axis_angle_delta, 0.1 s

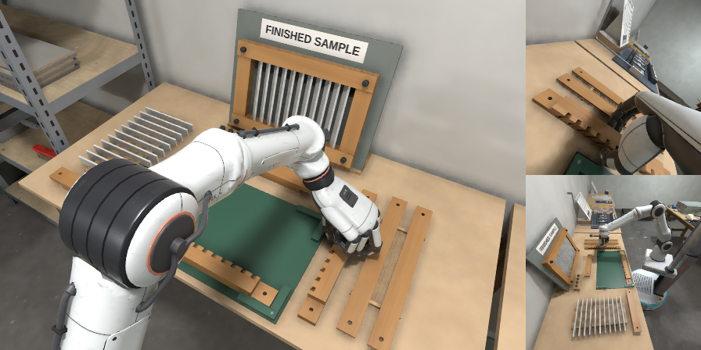R 662 129 29, 0 0 -100, 42 -91 0, 45, tips 21 33 176, 34 100 178, 9 99 178, -14 57 94, -31 55 85. Base. Camera 230 -158 736, 40 58 -71, 82 -57 0

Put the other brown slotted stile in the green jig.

position: 0.0 0.0 0.0; gripper: 3.1; thumb: 0.0 0.5 0.0; index: 0.0 -0.5 0.0; middle: 0.0 -0.5 0.0; ring: 0.0 0.0 0.0; little: 0.0 0.0 0.0
